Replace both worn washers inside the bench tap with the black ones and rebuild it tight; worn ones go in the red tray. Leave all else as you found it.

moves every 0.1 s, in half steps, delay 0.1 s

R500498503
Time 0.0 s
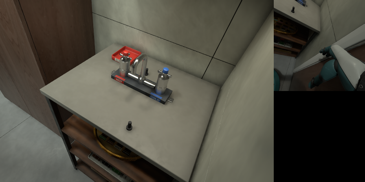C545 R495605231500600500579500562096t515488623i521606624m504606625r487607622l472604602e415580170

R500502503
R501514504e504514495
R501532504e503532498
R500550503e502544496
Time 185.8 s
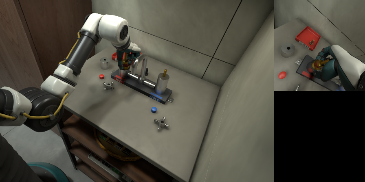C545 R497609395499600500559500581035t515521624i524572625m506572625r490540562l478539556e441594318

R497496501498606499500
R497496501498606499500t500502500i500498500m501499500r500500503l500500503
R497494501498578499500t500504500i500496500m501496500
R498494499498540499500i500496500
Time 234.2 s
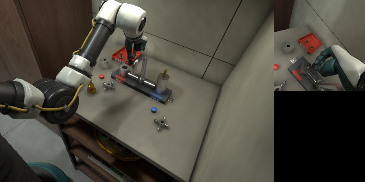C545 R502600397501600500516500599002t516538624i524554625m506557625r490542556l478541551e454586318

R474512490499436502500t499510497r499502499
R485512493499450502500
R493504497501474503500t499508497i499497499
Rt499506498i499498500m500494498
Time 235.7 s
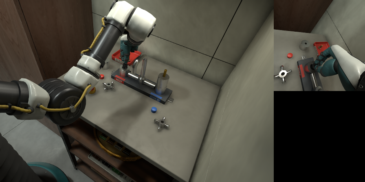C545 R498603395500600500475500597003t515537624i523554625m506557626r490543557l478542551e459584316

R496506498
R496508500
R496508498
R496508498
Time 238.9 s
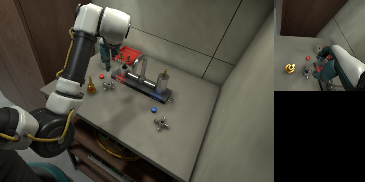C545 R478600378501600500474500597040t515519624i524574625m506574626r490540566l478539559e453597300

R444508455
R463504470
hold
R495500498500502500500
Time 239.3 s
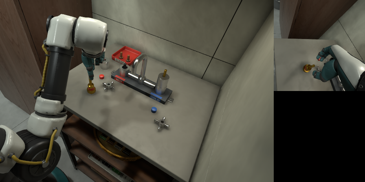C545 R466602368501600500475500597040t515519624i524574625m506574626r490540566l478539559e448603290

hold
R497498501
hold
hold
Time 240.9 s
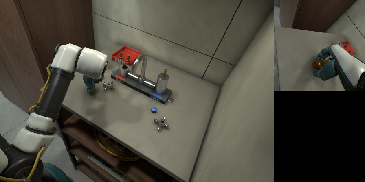C545 R466622368500600500476500597029t515524625i524568625m506568625r490540566l478539559e439608283

Rt501513497i499496499m500493498r500500497l501501498
R497498501t501517496i499495498
Rt501515496i499494498r500500497l501501497
Rt501515496i499493498m500493497r500500497
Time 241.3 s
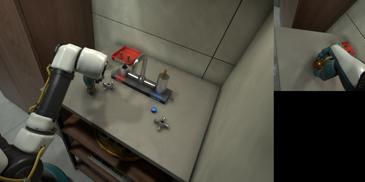C545 R466622368500600500476500597027t515526624i524568625m506567625r490540564l479540558e439608283

Rm500492497l500500498
R497484501500498500500r500500497l500500498
R499460502500494500500
R512434512500488500500t501516496i499492498r500501497l500501498
R528418526500482500500i499491498m500492497l500501498
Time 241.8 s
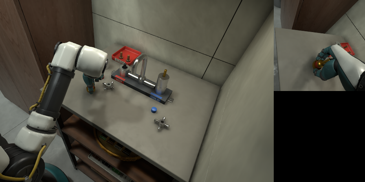C545 R466620368500600500474500597027t515526624i524568625m506567625r490540560l479540555e441607284

R547416541500476500500t501519495i499490498m500491497r500501497l500501498
R559428553500476500500t501521494m500490497r500501498l500501498
R568444562500476500500
R573454566500478500500i498490497m500489496r500501499
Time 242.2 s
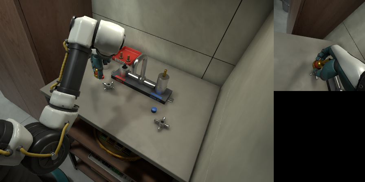C545 R475604375500600500460500592026t515526624i524568625m506567625r490541557l478542552e454598296

R572468564501478498500r500501499
R569480560501478498500
R563492555501476498500
R546504543501476498500
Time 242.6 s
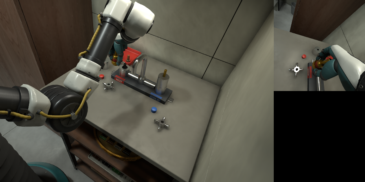C545 R490598389499600499446500584026t515526624i524568625m507567625r490542556l478542551e462583314

R530514527501478498500
R512510512501486498500
hold
hold
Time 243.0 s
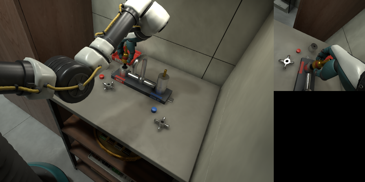C545 R498600395499600499434500575026t515526624i524568625m507567625r490543556l478542551e464571324

hold
R496498498
hold
R496498498
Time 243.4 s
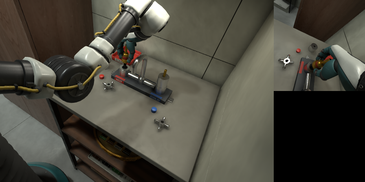C545 R498600395500600499434500575026t515526624i524568625m507567625r490543556l478542551e464572324

hold
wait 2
R496498500
R496502500503502499500
R496504500
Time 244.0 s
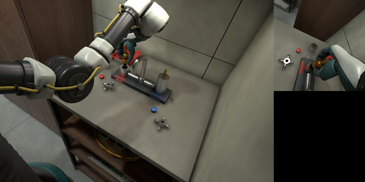C545 R498601395500600499434500575026t515526624i524568625m507567625r490543556l478542551e463572324

R498506499
R497506501
R496508500
R496508498
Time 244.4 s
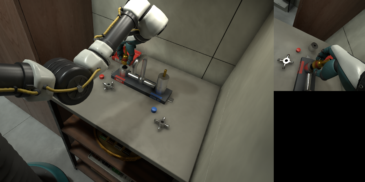C545 R498603396500600501434500576026t515526624i524568625m507567625r490543556l478542551e463573323

R497508497
R499508497
R498508499
R496506498
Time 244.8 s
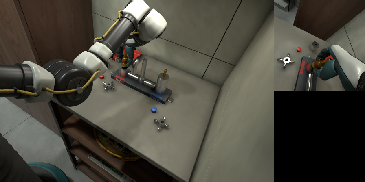C545 R498606396500600500434500575026t515526624i524568625m507567625r490543556l478542551e463574323

R496506498
R496504498
hold
hold
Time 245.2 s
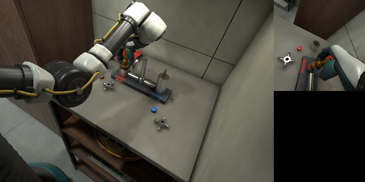C545 R498608396500600500434500576026t515526624i524567625m507567625r490543556l478542551e462574323

R496498498500514500500t503522493i499489497m499489496
R497498497500532500500t503523493m499488496
R497498497500552500500t503524492
R497498497500570500500
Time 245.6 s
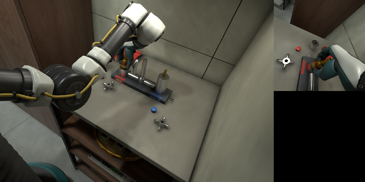C545 R498608396500600501443500582026t515526624i524567625m506567625r490543556l478542551e462577320

R495498498500590500500
R495498498500604500500
R496498500500614500500
R496498500498616499500
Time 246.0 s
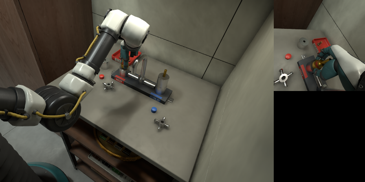C545 R498608395500600500499500600025t515527624i525567625m506567626r490543556l478542551e454589314

R496498500498616499500
R496498500498614499500
R496498500498616499500
R496498500498614499500
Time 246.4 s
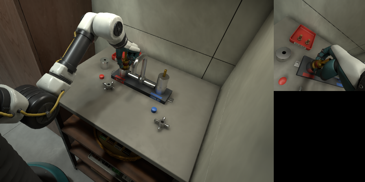C545 R497608395500600500572500569025t515527624i525568625m506567626r490543556l478542551e438594320

R497498501498614499500
R497498501498608499500t502517495i498491498m500490496
R496498498498574499500t501506499i499497500m500497499
R496498498498528499500t500499500i500501500m500501500
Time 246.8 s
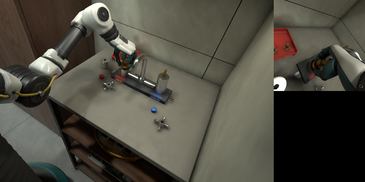C545 R497608396500600501600500498026t515526624i524567625m506567625r490543556l478542551e431586332

R496498498497464501500t500497500i500503500m500503500
R496498498497416501500t500497500i500504500m500504500
R497498497500390500500m500503500
R499494497503386499500i500501500m500502500
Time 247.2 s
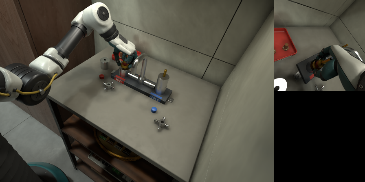C545 R497608395500600499599500512032t515524624i524571625m506570626r490543556l478542551e431588330

R498496499500384500500t500499500r500500503l501498502
R498496499500384500500r500499504l500499503
R498496499500386500500r500497504l501498505
R498494499502386501500r500498505l500499504
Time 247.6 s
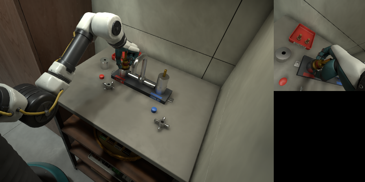C545 R497608395500600499559500581035t515522624i524572625m506572626r490542558l478541553e440594318

R498494499502384501500i499500500m501500500r500500504
R499494497501386503500r500500504l500500502
R501494498501390503500
R500494500501396503500t500503500i500496500m500496500r500500502l501499502
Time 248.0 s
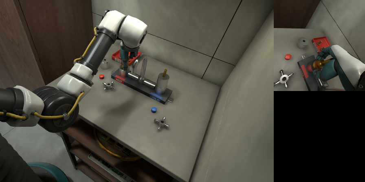C545 R497609395501600500482500598035t515522624i524572625m506572626r490540564l478540557e456587315

R498494499502426501500t500505500i500495500m500494500
R496492498500462500500i500495500m500494500
Rt500501500i500499500m500498499
R497496497500500500500t500511497i499495498m500495497r500500499l500501499
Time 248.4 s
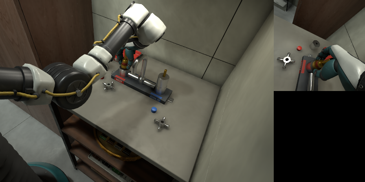C545 R498608396500600501435500576029t515524625i524568626m507568626r490540566l479539559e462575322

R497496497500530500500t501520494i499490497m499491496r500500497l500500498
R498496499500568500500t502524493i499488497m499488496l501500497
R496496498500594500500t502522493r500500497l501501497
R496496498501606498500t502522493i498488497m500487495r500500497l501501497
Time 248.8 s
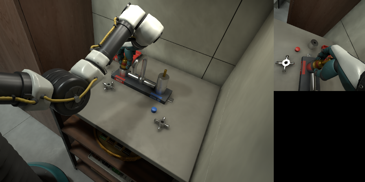C545 R498608395500600500452500588026t515527624i524567625m506568625r490540563l479539557e461580318

R496496500500612500500
R497496501500614500500t503522493r500500497l500500498
R498496499500614500500
R498496499498616499500r499501497l500500498
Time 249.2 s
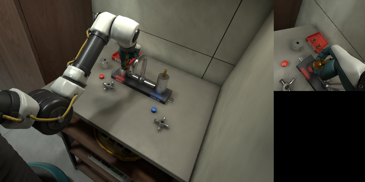C545 R497608395500600500527500596026t514527624i524567625m507568625r491540560l479540554e448593314

R498496499498614499500
R496496498498614499500
R496496498498614499500r500501499l500501499
R498496499496616498500
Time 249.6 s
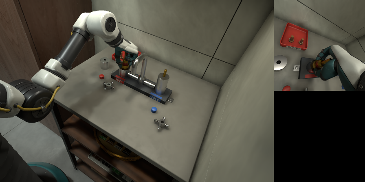C545 R497608396499600501588500547026t515527624i524567625m507568625r490541558l479540552e434593324

R498494499496596498500t501513497i499493498m499493498
R496494498498556499500t500501500i500499500m500499500r500499500l500499501
R497496497500502500500t500498500i500502500m500502500
R497496497500444500500t500497500i500504500m500504500
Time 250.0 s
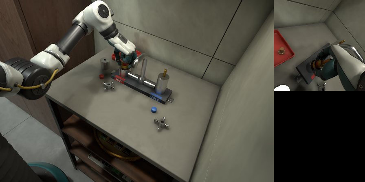C545 R497608396500600500599500485027t515526624i524567625m506569626r490541557l478541552e431584334

R497498497500402500500
R497496497500386500500t500498500m500502500
R499496497500386500500
R500496500503384499500i500501500r500500502l501500502
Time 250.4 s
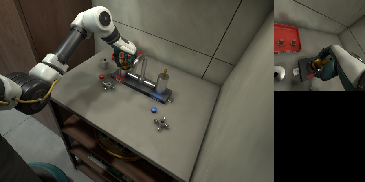C545 R497608395500600499592500539034t515523624i524571625m506572626r490541557l478540552e433592326

R499496502502384501500
R498496499502384501500
R498494499502384501500r500500502l500500502
R496494498502386501500
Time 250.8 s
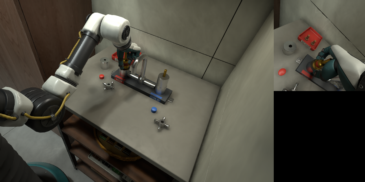C545 R497609395501600499534500594035t515522624i524572625m506572625r490541559l479540554e446593315

R498494499501388503500r500500502
R498494499499392502500r500500502l500500502
R498494499501406503500t500505500i500495500m500495500r500500505l501499504
R496494498502440501500
